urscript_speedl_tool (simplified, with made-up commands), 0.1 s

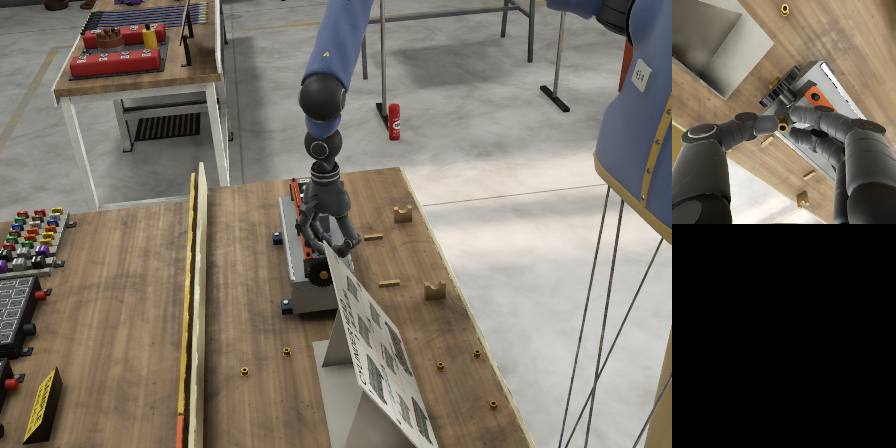R -62 908 1362, 0 100 0, -77 0 64, 12, tips 0 -18 158, 15 16 160, -15 17 160. Base. Camera 1081, -3 52 85, 100 5 0

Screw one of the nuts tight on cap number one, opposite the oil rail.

speedl(in_tool([0.000, 0.000, 0.000, 0.02, 0.00, 0.16]), a=5)
rq_move(248)
set_thumb([0.000, 0.048, 0.002])
set_index([0.000, -0.040, 0.000])
set_middle([0.000, -0.045, 0.002])
set_base([0.000, 0.000, 0.00])
